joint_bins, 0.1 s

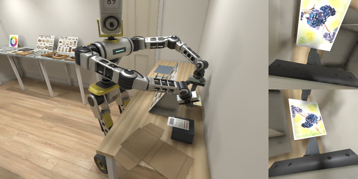R joints 75 -5 -92 41 -76 44 -80, 581 145 110, 19 62 -76, 85 28 44, 0. L joints 98 40 -124 66 -64 69 -53, 527 309 108, -8 -10 -99, -94 -33 11, 0. Torso joints 432. Base. Camera 751 -633 606, -56 68 -48, 77 63 0

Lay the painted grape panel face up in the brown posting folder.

131 134 129 135 129 131 129 0 131 125 129 128 129 131 131 0 128 128 128 128
